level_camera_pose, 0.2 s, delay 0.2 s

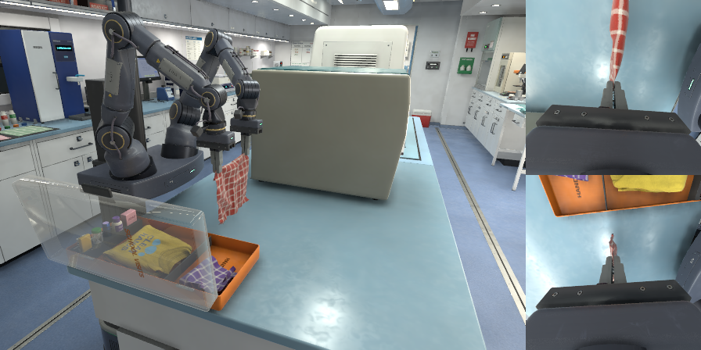R -138 340 982, 2 100 6, -92 0 39, 2. L -59 338 1176, -3 100 -7, -93 0 38, 2. Base. Camera 579, 1 34 94, 100 -2 0
R465585496502600506408500539002 L485585544497600493407500538002 B500500500

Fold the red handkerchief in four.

R458592499502600505407500538000 L478592547497600493408500538000
